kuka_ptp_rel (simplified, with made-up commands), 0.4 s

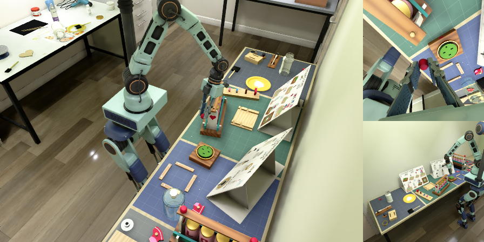R joints -47 22 -11 122 -7 50 151, 321 165 198, -9 -28 -96, 94 -34 1, 23. Torso joints 384. Base. Camera 702 -795 1141, -34 63 -70, 88 48 1

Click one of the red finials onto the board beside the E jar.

PTP_REL {A1 -2.22, A2 -0.39, A3 1.58, A4 -9.16, A5 -0.24, A6 9.13, A7 -0.88}
GRIP(0.0)
